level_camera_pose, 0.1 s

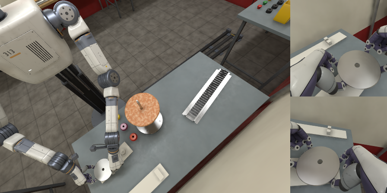R -433 857 -42, 39 91 16, 37 0 -93, 31, tips 14 15 124, 15 79 125, 6 43 74, -10 40 66, -22 39 60. L -329 856 -1, -39 91 -15, -36 0 93, 27, tips 13 -18 124, 15 -76 125, 7 -44 72, -10 -41 64, -21 -39 58. Base. Camera 1634, -13 87 47, 99 15 0
R392714239539591516537500407031t500500500i500500500m500500500r500500500l500500500 L418714250461591485464500593027t500500500i500500500m500500500r500500500l500500500 B500500500

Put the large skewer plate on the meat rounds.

R393706240539591516537500407028t505503500i502498500 L418706250461591484464500593020t502496500i501504500m500500497r500500497l501499497
